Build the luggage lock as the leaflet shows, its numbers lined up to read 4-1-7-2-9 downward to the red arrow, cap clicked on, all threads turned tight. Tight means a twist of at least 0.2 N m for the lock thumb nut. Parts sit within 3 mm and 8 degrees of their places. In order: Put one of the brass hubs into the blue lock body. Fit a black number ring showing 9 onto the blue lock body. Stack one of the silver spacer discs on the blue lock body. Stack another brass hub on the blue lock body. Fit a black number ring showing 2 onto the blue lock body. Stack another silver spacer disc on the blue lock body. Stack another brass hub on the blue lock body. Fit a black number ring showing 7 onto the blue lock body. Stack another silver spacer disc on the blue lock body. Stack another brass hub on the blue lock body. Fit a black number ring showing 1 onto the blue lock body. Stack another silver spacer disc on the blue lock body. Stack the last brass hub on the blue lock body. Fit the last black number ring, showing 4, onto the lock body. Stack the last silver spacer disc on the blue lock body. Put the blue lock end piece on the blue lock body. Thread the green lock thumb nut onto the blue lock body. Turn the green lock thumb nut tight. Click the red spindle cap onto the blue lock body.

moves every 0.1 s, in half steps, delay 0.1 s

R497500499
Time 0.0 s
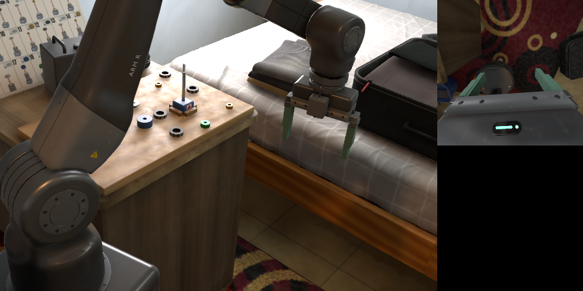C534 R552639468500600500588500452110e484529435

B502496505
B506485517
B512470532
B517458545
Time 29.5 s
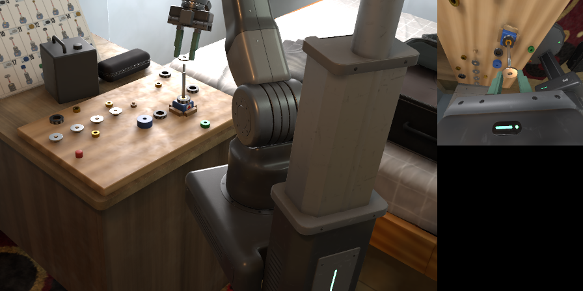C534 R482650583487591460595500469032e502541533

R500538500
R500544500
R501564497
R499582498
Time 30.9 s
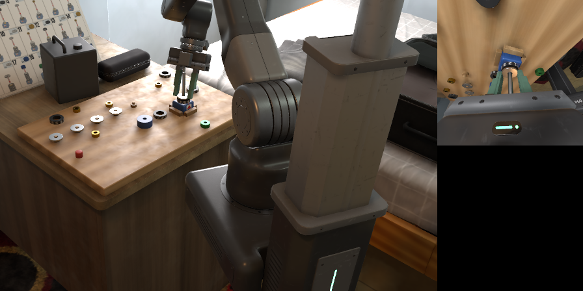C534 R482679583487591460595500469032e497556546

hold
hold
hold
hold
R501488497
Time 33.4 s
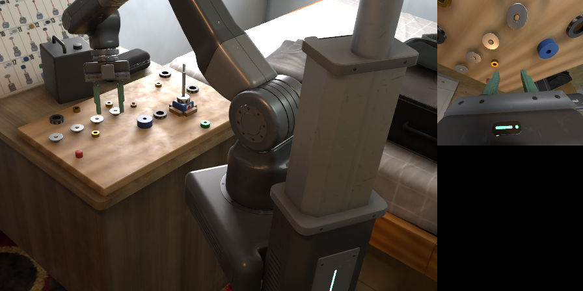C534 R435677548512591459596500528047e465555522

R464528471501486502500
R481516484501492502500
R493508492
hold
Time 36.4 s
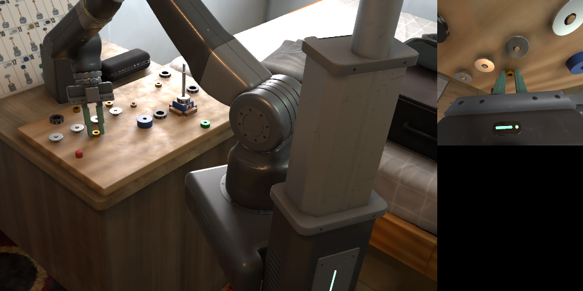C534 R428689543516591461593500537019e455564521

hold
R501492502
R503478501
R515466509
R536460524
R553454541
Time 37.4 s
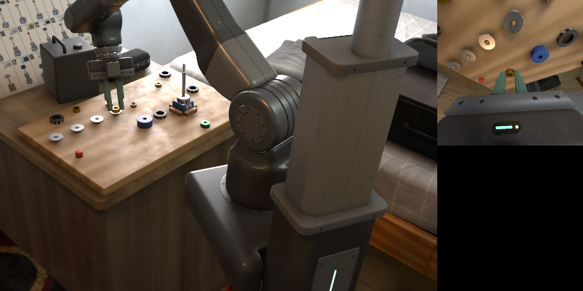C534 R442673554515591461593500537019e467554524

R570444549
R570444549
R568444550
R569446552
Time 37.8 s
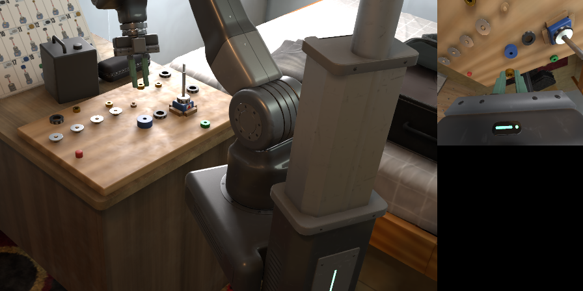C534 R457661565515591461593500537019e479547526

R571452553
R573462552
R572478550
R561490544
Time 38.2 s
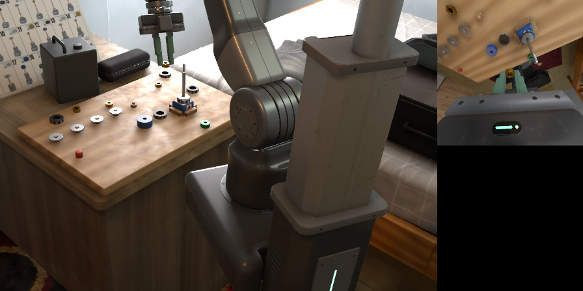C534 R473651576515591461593500537019e489543529

R543498532
R524500516
hold
R502500499
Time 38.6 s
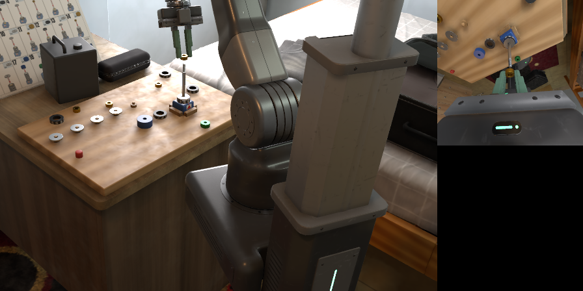C534 R483649583516591461593500537019e494544533

hold
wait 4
R498502496
hold
hold
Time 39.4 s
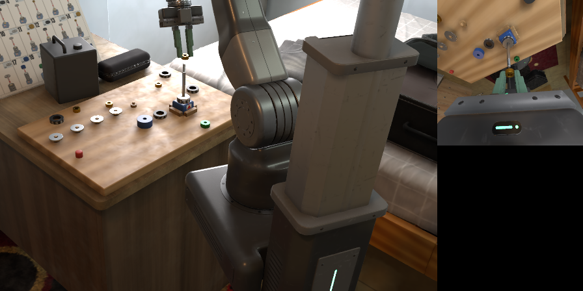C534 R483649583516591461593500537019e494544533

R499500498
hold
R499502498
R499514498
R500528496
R501536497
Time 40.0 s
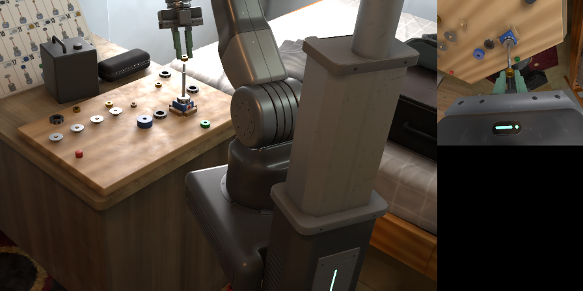C534 R483651583516591461593500537019e494545533

R499542498
R499562498
R499580498
R501586497
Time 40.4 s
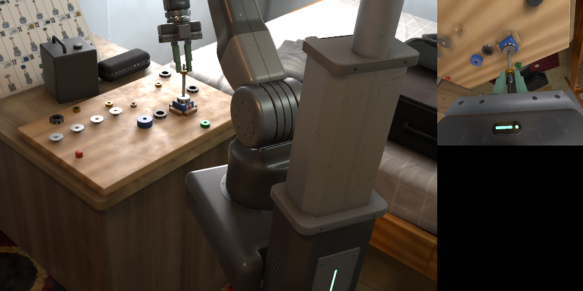C534 R483662583516591461593500537019e491549537

R501578497
R500558500
R500536500
R499516498
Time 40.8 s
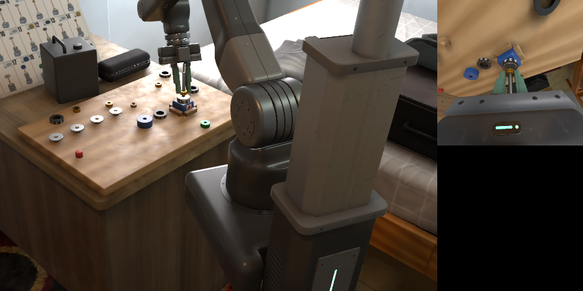C534 R483677583516590460593500537019e488558544

hold
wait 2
R501500497500500500533
hold
hold
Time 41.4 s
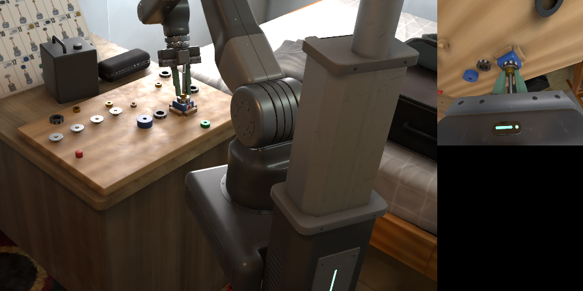C534 R483678583516591461593500537019e488559544

hold
hold
hold
R498494501500496500500
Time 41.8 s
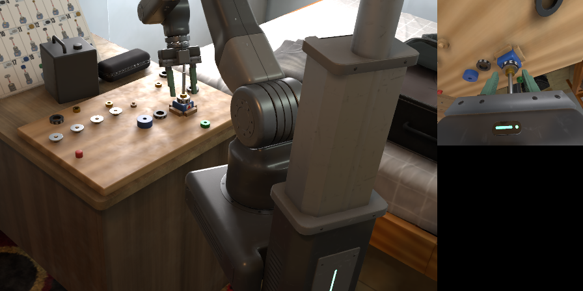C534 R483678583516591461593500537052e488558544

R498480505500490500500
R494474511500478500500
R490480519500462500500
R489486526500450500500
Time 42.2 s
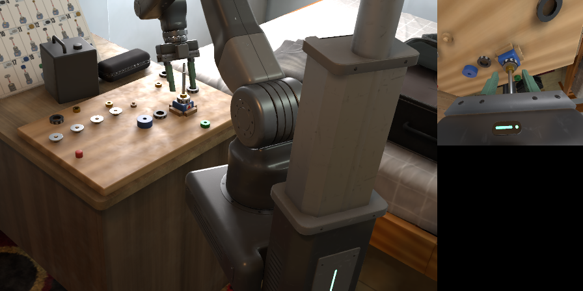C534 R482674585520591463588500548052e487557543

R488490529500446500500
R487492527500444500500
R487494521500444500500
R486500508500444500500
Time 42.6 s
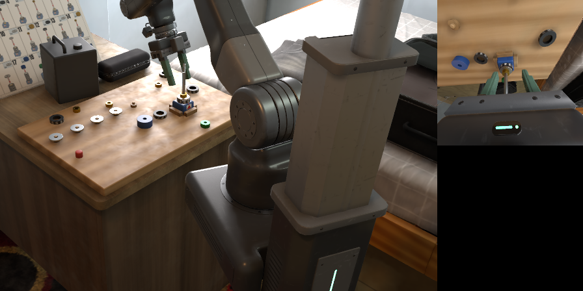C534 R479671591533591474562500579052e483559541

R485508491502444499500
R485514478502444499500
R484516472501446502500
R486518471501446502500
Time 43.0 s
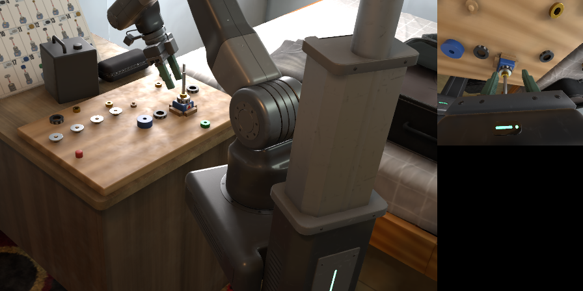C534 R475673589541591492519500598052e477556535

R486518471500444500500
R486518471500444500500
R486518471500446500500
R486518471500446500500
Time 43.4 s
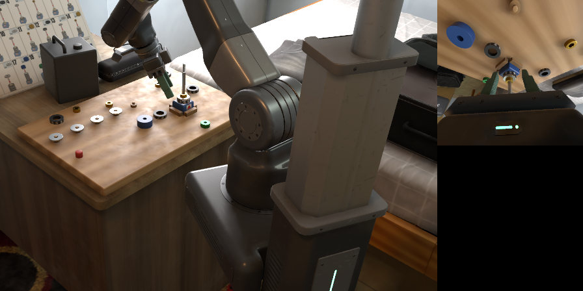C534 R473677583542591507483500599052e474553530

R484518472501444502500
R486516471501446502500
R487516473500450500500
R489514479500458500500
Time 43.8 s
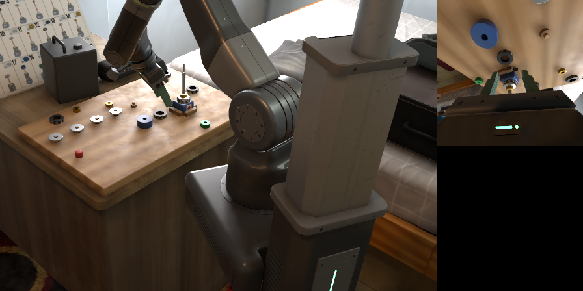C534 R469680578536591523445500584052e472550524

R491510484501470502500
R496506491501484502500
hold
hold
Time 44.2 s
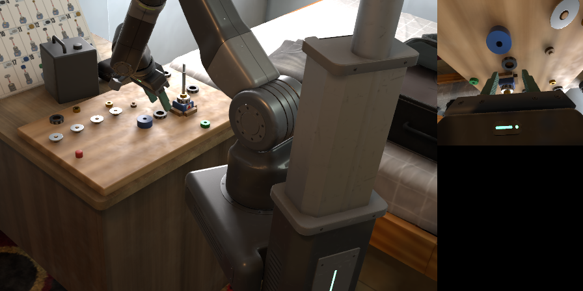C534 R468682575530591529430500572052e471549522

R502502499500500500500
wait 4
R503502501
hold
hold
hold
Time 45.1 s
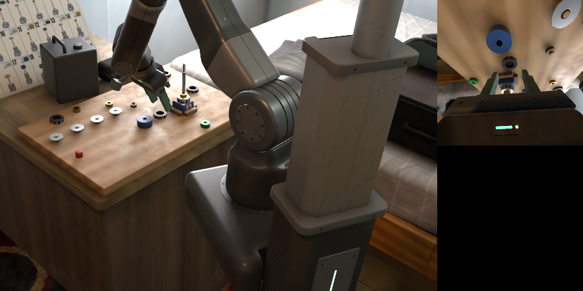C534 R468682575530591529430500572052e471549522

R501518497
R501534497
R501538497
R500528500
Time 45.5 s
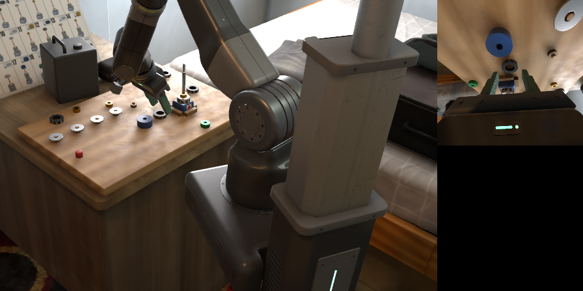C534 R468685575530591529430500572052e470552524

R500516500
hold
hold
hold
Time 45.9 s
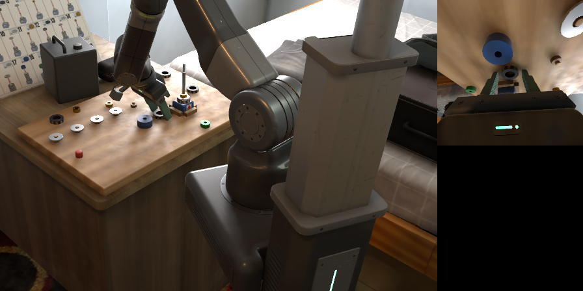C534 R468689575530591529430500572052e468554525

R501502497500500500460
R501502497500500500460
R502500499500500500460
hold
R500502500500500500463
hold
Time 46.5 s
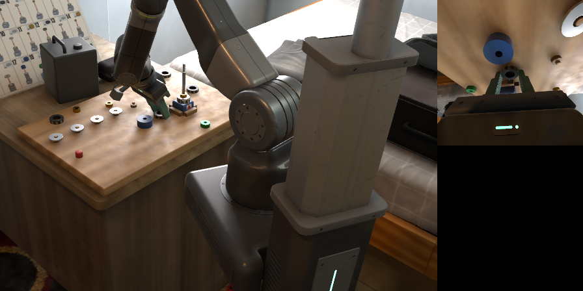C534 R468689575530591529430500572037e468554525

R499494498
R501478497500504500500
R502470499500516500500
R502474499500532500500
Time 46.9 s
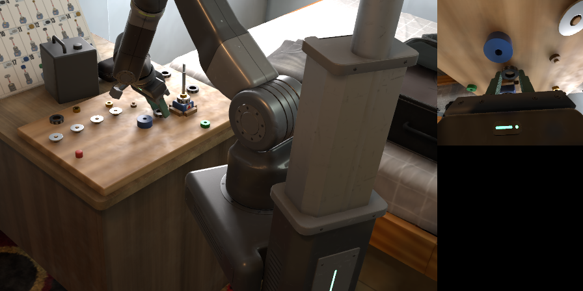C534 R468687575531591529431500572037e469553524

R500480500502546499500
R500480500502554499500
R500480500500558500500
R502478499498558501500
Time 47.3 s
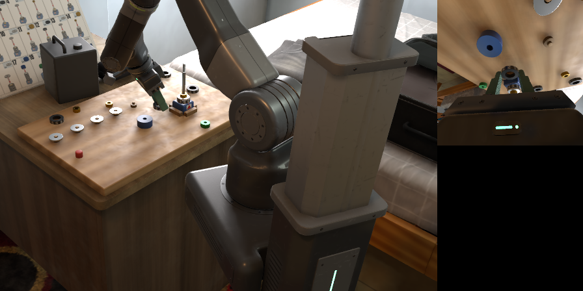C534 R468682575538591519456499590037e469552523

R501478497499558498500
R499478498499558498500
R500478500500558500500
R502478499500558500500
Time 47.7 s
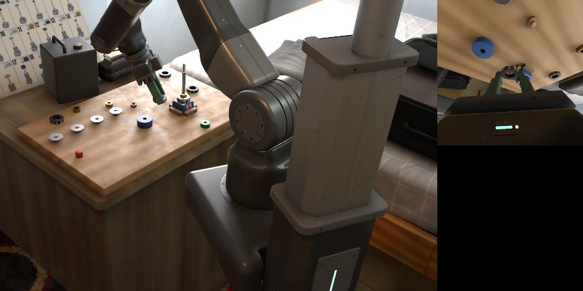C534 R468677575543590501499500600037e470552525

R502478499500558500500
R502478499500558500500
R502478499500558500500
R499478498500558500500
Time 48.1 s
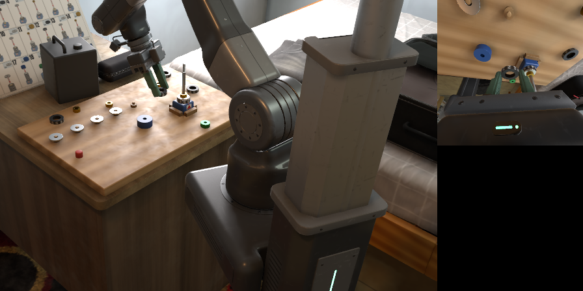C534 R468671575539591483541500591037e474553529

R499478498500558500500
R502478499500558500500
R502478499498558501500
R499478498498558501500
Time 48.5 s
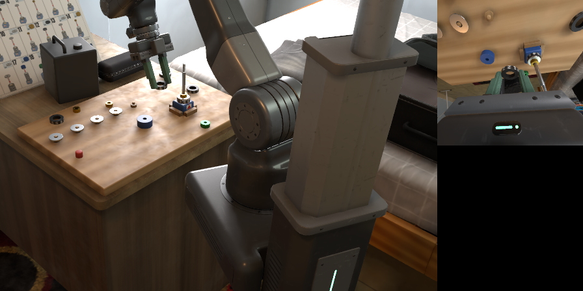C534 R468667575528591468576499565037e479552532

R501478497500558500500
R502478499500558500500
R500478500500558500500
R499478498500558500500
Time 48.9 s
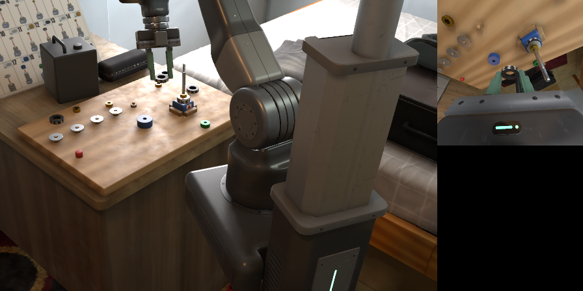C534 R468661575512591459596500527037e485549533

R501478497500558500500
R501476497501558502500
R501478497500558500500
R499478498500558500500
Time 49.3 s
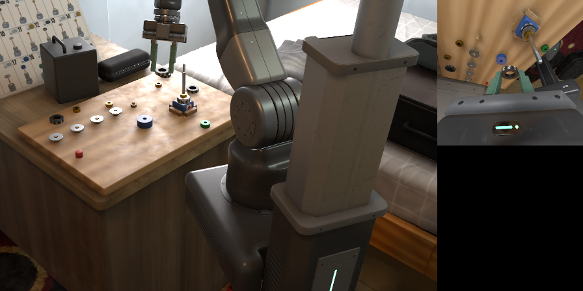C534 R468656575493591458599500483037e492544532

R500478500500558500500
R502478499500558500500
R504480500500558500500
R505486502500558500500
